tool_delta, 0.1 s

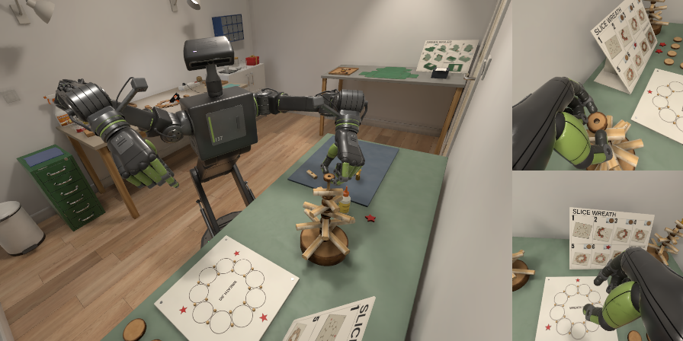R -218 294 443, 38 90 19, 48 -1 -88, 18, tips 15 23 124, 15 70 125, 6 43 75, -10 40 66, -21 39 60. L 159 397 531, -44 89 -10, -21 1 98, 15, tips 17 -25 106, 17 -66 108, 6 -44 71, -10 -41 62, -22 -40 57. Base. Camera 671, -5 55 84, 100 9 0

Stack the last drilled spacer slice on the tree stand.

R500500500500500500499t500500500i500500500r500500500l500500500 L499501503500500500498t500499499i500503499m500500501r500500500l500500501 B500500500
